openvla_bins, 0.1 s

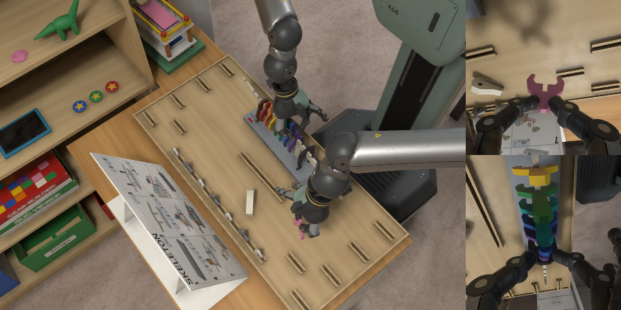R 168 -67 1267, 26 59 77, 81 -57 16, 18, tips 0 -17 145, 23 80 144, 0 18 146, -23 80 144. L 166 160 1156, -13 49 86, 34 84 -43, 8, tips 0 15 144, 23 -91 138, 0 -12 146, -23 -92 138. Base. Camera 1258, -5 -47 -88

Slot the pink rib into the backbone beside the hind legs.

119 123 115 130 134 141 83 128 126 128 128 128 128 128 130 128 128 128 128 129 108 127 129 140 152 0 128 128 128 128 130 129 128 128 128 128 128 128 128 128 128
